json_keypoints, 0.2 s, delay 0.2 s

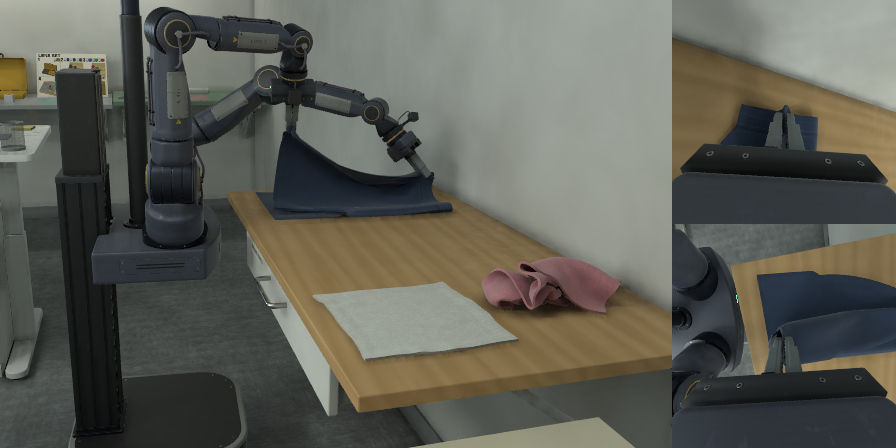R 361 -69 1091, 0 26 -97, 100 0 0, 3. L 746 -41 953, 60 -30 -74, 7 -90 42, 5. Base. Camera 80 -1833 1354, 22 93 -28, 98 -22 3
{"right": {"points": [360.5, -100.4, 1207.2, 349.3, -69.2, 1091.3, 372.7, -69.3, 1091.3]}, "left": {"points": [673.8, -4.8, 1041.8, 746.6, -52.0, 957.9, 744.9, -29.6, 947.5]}, "base": [0.0, 0.0, 0.000]}

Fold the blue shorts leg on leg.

{"right": {"points": [352.3, -72.1, 1190.1, 341.1, -51.0, 1071.9, 364.7, -51.1, 1072.0]}, "left": {"points": [674.0, 9.1, 1029.9, 746.7, -45.1, 950.3, 745.1, -23.9, 938.2]}, "base": [0.0, 0.2, 0.000]}
